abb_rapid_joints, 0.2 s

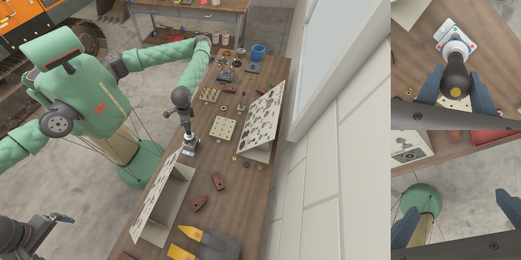R joints 28 102 -8 120 -70 102 -152, 506 -580 359, 0 0 -100, 0 -100 0, 110. L joints 95 37 -83 117 98 -97 -66, 646 52 238, 0 0 -100, -55 83 0, 37. Torso joints 654. Base. Camera 968 -386 984, -30 48 -83, 90 42 -8
T_ROB_R: MoveAbsJ [27.5,102.4,-7.8,119.6,-70.2,101.5,-152.2], vmax, fine, tool0;
T_ROB_R: g_MoveTo 110.0;
T_ROB_L: MoveAbsJ [94.6,37.0,-82.9,117.0,97.6,-96.9,-65.7], vmax, fine, tool0;
T_ROB_L: g_MoveTo 37.0;
Set_torso [654.0];
Set_base [0.0,0.0,0.0];

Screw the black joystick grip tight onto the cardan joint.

T_ROB_R: MoveAbsJ [27.3,102.3,-7.5,119.5,-70.2,101.7,-152.2], vmax, fine, tool0;
T_ROB_L: MoveAbsJ [93.6,36.8,-81.7,116.7,97.2,-98.0,-94.7], vmax, fine, tool0;
T_ROB_L: g_MoveTo 27.2;
Set_torso [652.9];
Set_base [0.1,0.0,0.0];
